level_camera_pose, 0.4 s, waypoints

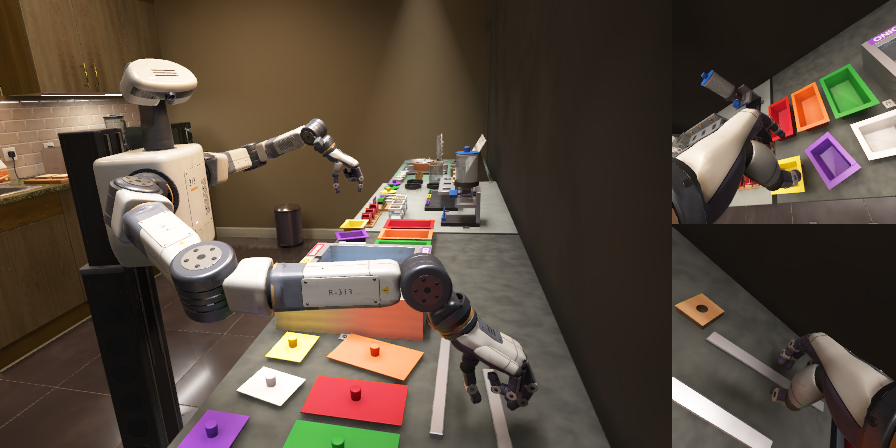R 212 450 564, -1 100 1, 98 1 -18, 35, tips 15 22 124, 24 72 125, 6 72 125, -10 40 66, -21 39 60. L 25 291 1446, 0 100 0, -100 0 0, 38, tips 15 -11 125, 15 -83 126, 6 -44 74, -10 -40 66, -22 -39 60. Base. Camera 1282, -2 27 96, 100 6 0
R553613391499600501598501482035t500500500i500500500m500500500r500500500l500500500 L506573612500600500400500500038t500500500i500500500m500500500r500500500l500500500 B500500500

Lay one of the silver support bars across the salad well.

R555616389500600500598500480035t500499500i500501500m500501500 L506573612500600500400500500037l501500499
